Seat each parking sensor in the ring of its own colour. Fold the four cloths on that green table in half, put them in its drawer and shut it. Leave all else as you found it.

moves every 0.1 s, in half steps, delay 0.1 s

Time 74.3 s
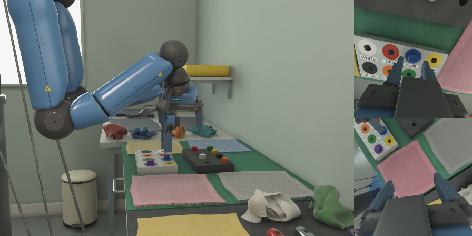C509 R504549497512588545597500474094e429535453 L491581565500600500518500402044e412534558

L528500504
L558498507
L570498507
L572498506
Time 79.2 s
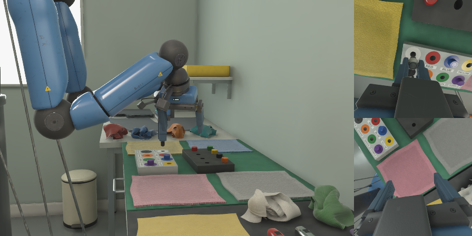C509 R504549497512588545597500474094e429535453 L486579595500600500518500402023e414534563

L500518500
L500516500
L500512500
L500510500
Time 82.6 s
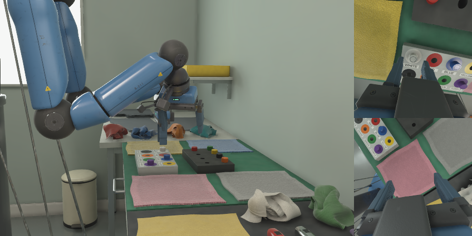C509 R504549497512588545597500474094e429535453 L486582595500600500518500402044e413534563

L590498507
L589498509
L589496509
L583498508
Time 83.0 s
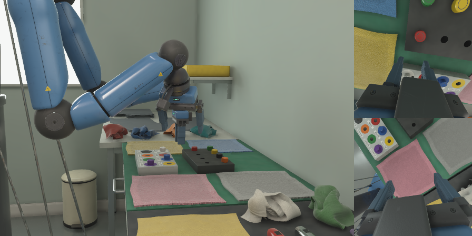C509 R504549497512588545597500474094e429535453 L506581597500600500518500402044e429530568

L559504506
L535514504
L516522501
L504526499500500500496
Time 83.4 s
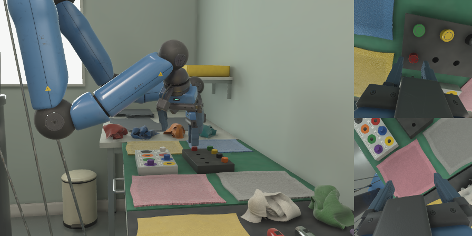C509 R504549497512588545597500474094e429535453 L518583598500600500518500402044e442524572

L499526498
L498518501
L498510501
hold
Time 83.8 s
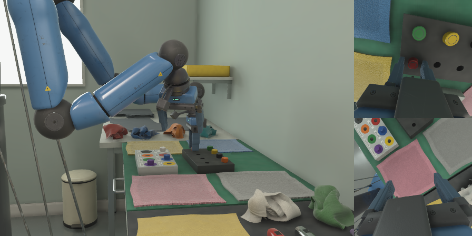C509 R504549497512588545597500474094e429535453 L518588598500600500518500402040e443523572

hold
L500498500499500498460
hold
hold
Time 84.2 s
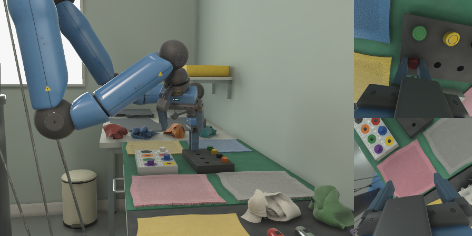C509 R504549497512588545597500474094e429535453 L518588598500600500518500402023e443523572

hold
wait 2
L500486500
L500472500
L500468500
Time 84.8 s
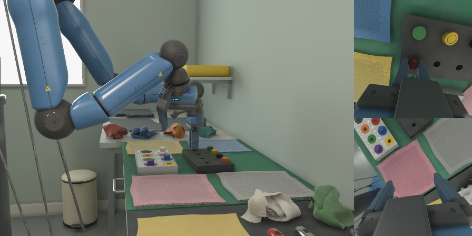C509 R504549497512588545597500474094e429535453 L518586598500600500518499402023e442523572

L499468498
L496464498
L491462494
L478470487
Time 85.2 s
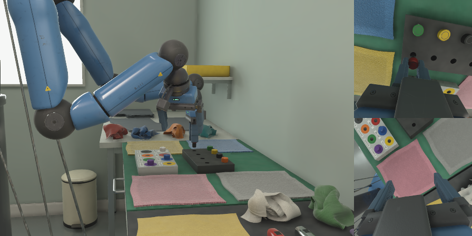C509 R504549497512588545597500474094e429535453 L517579598500600500518500402023e442524572

L463482477
L450492470
L442498466
L438502464
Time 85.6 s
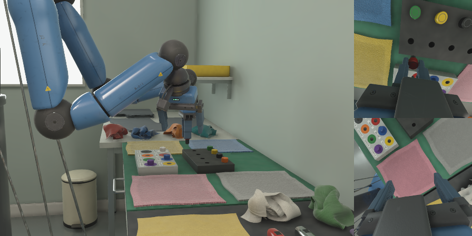C509 R504549497512588545597500474094e429535453 L509575593501600500518500402023e435528569

L440502463
L440502463
L441504464
L450508470
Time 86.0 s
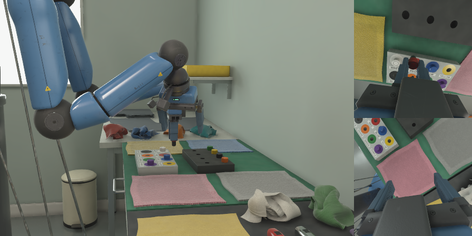C509 R504549497512588545597500474094e429535453 L495576584500600500518500402023e421532563

L460510477
L478508487
hold
L500500500
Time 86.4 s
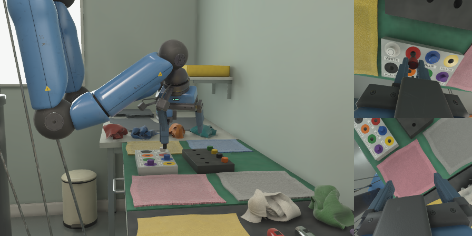C509 R504549497512588545597500474094e429535453 L488577580500600500518500402023e412534560

hold
L500500500
L500508500
L498516501
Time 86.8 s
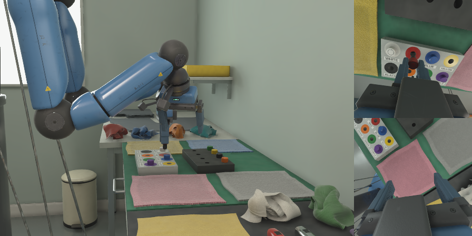C509 R504549497512588545597500474094e429535453 L488578580500600499518499402023e412534560

L497520500
L500520500
L500516500
L500512500
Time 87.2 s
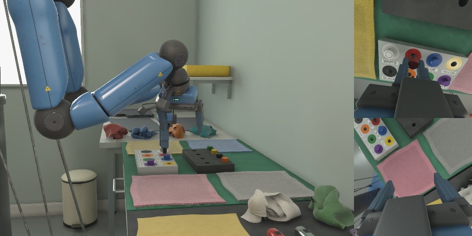C509 R504549497512588545597500474094e429535453 L488582580500600499518499402023e412534560

L500510500
L500510500
L500512500
L500514500
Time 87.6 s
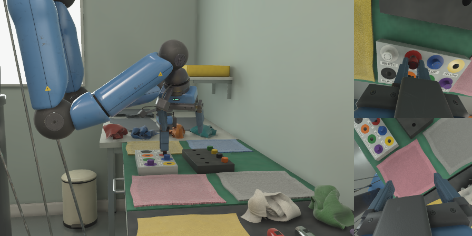C509 R504549497512588545597500474094e429535453 L488585580500600499518499402023e411534560

L500516500
L499514498
L500510500
L500508500
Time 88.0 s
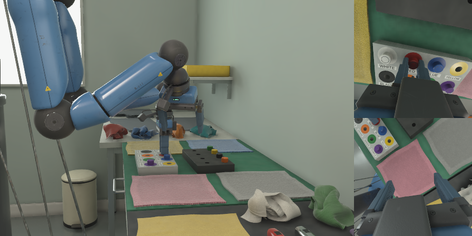C509 R504549497512588545597500474094e429535453 L488588580500600499518499402023e411534560

L500508500
L500510500
hold
hold
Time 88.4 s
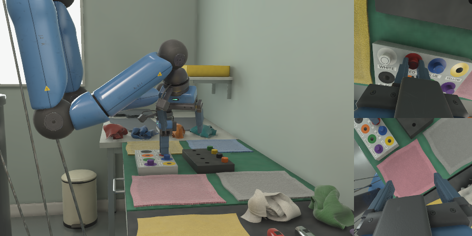C509 R504549497512588545597500474094e429535453 L488588580500600500518500402023e411534560

hold
L500506500
L498502501500500500521
L500500500
hold
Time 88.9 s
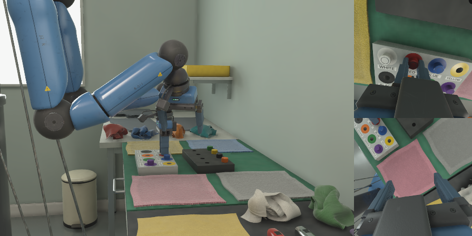C509 R504549497512588545597500474094e429535453 L488588580500600500518500402023e411535560

hold
hold
hold
L497498500
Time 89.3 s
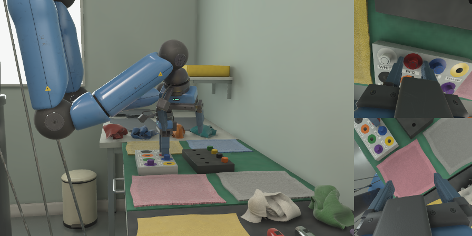C509 R504549497512588545597500474094e429535453 L488588580500600500518500402044e411535560

L498486501
L500474500
L502468499
L500470500
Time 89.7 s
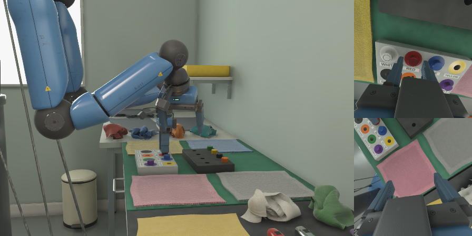C509 R504549497512588545597500474094e429535453 L488585580500600500518500402044e411534560

L500480500
hold
hold
hold
L534500505
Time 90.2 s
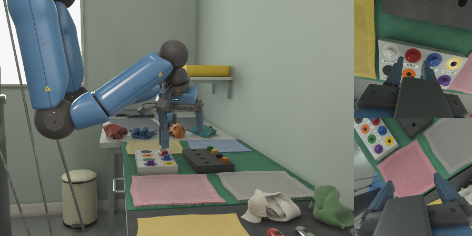C509 R504549497512588545597500474094e429535453 L488581580500600500518500402044e412534560

L570498510
L586498511
L586500511
L583498511
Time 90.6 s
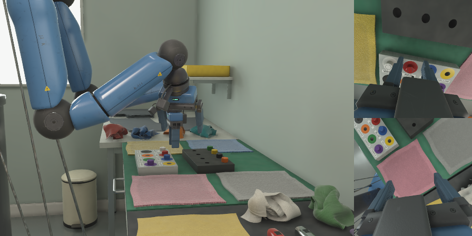C509 R504549497512588545597500474094e429535453 L500581582500600500518500402044e423532563

L583496511
L581496512
L581496512
L583498511
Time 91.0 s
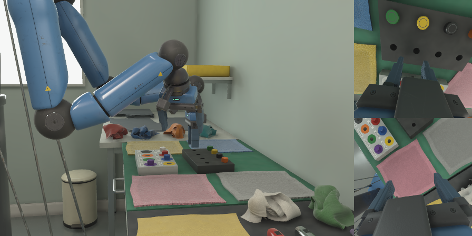C509 R504549497512588545597500474094e429535453 L519581584500600500518500402044e441525566

L580500510
L559506509
L535512504
L516522501
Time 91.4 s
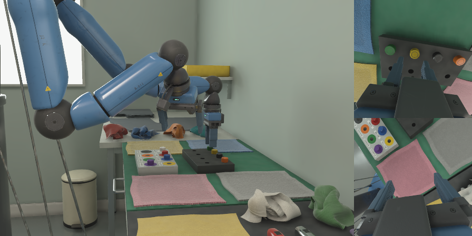C509 R504549497512588545597500474094e429535453 L535582587500600500518500402044e457514570

L503526500502500499496
L497524500
L500518500
L500510500
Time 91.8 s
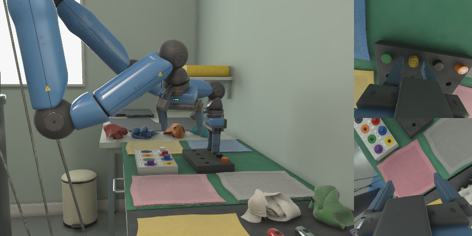C509 R504549497512588545597500474094e429535453 L537587587500600500518500402040e461511570

hold
L500500500
L500498500500502500460
L500498500
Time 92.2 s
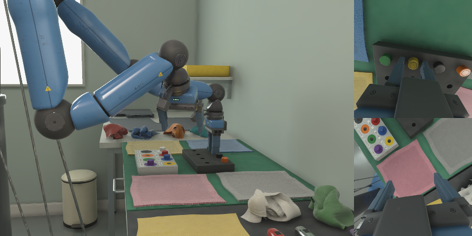C509 R504549497512588545597500474094e429535453 L537588587500600500518500402040e461511570

hold
hold
hold
hold
L500486500
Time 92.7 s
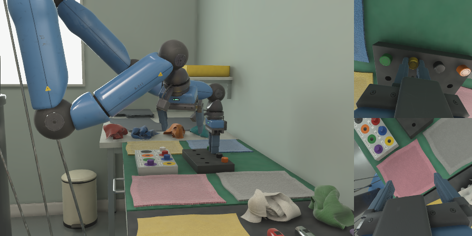C509 R504549497512588545597500474094e429535453 L537588587500600500518500402023e461511570

L500472500
L498468501
L497468500
L496464498
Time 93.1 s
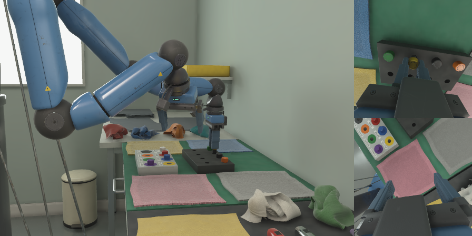C509 R504549497512588545597500474094e429535453 L537583587500600500518500402023e460512570

L492462493
L480470483
L466482471
L450494460
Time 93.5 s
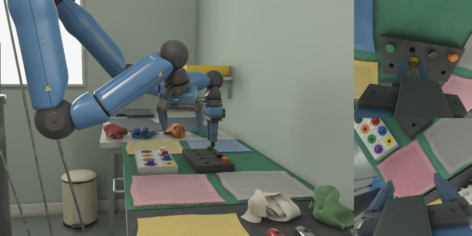C509 R504549497512588545597500474094e429535453 L534576584500600500518500402023e456515569

L440500453
L436502448
L436502448
L436502448
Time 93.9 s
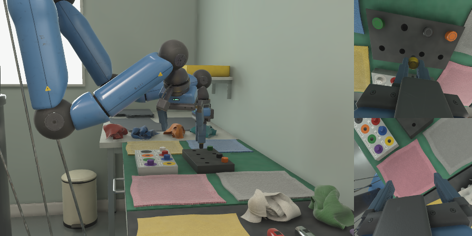C509 R504549497512588545597500474094e429535453 L521575574500600501518501402023e444524563

L436502448
L435500446
L435500446
L436502448
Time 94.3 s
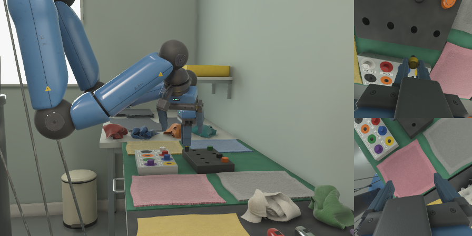C509 R504549497512588545597500474094e429535453 L507575562500600501518501402023e430530559

L440504450
L449506458
L462510469
L480508483
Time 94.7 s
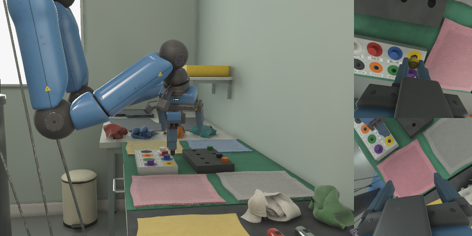C509 R504549497512588545597500474094e429535453 L495577552500600501518501402023e417534556

hold
hold
hold
L498508501
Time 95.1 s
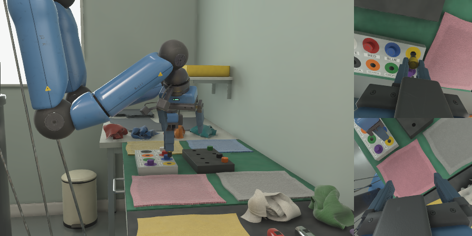C509 R504549497512588545597500474094e429535453 L493577551500600500518500402023e415534556

L497518500
L497520500
L499518498
L500516500
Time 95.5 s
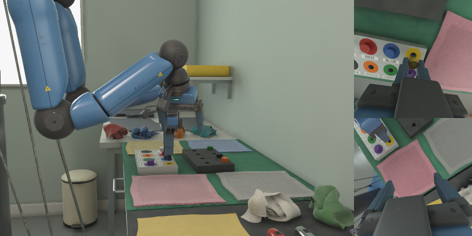C509 R504549497512588545597500474094e429535453 L493581551500600500518500402023e414534556

L500512500
L500510500
L500510500
L500512500
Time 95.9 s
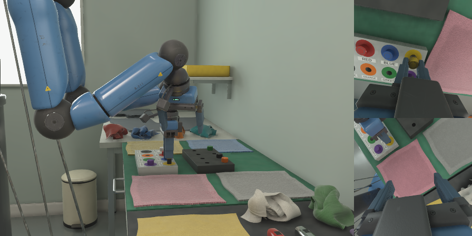C509 R504549497512588545597500474094e429535453 L493584551500600500518500402023e414534556

L500514500
L500516500
L500514500
L500512500
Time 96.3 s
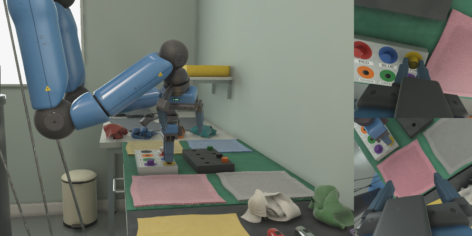C509 R504549497512588545597500474094e429535453 L493587551500600500518500402023e413534556

L500508500
L498508501
L497510500
hold
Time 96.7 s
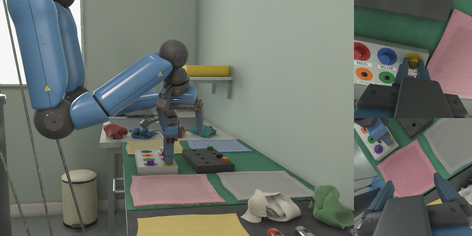C509 R504549497512588545597500474094e429535453 L493588551500600500518500402023e413534556

hold
L498504501
L498500501498498501521
hold
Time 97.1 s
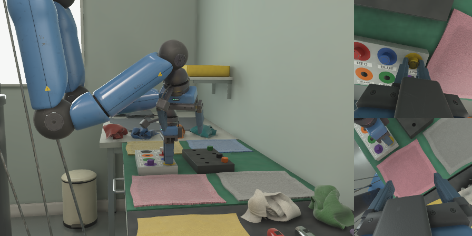C509 R504549497512588545597500474094e429535453 L493588551500600500518500402023e413534556

L499500498500500500500
hold
hold
hold
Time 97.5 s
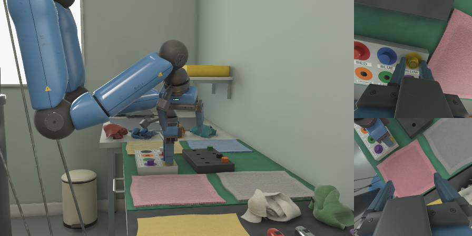C509 R504549497512588545597500474094e429535453 L493588550500600500518500402041e413534556

L500498500
L500486500
L500472500
L500468500
